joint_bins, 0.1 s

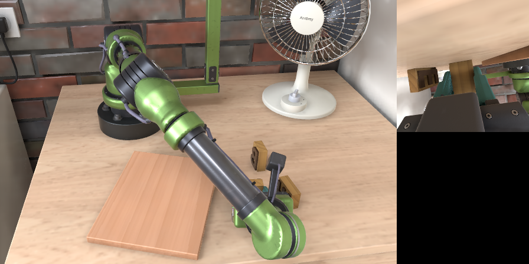R joints -4 77 40 53 -56 138 -10, 348 229 32, -87 11 -48, -13 -99 0, 39. Camera 866 42 538, -82 13 -56, 15 99 1

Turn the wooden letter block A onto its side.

128 128 128 128 128 128 128 167
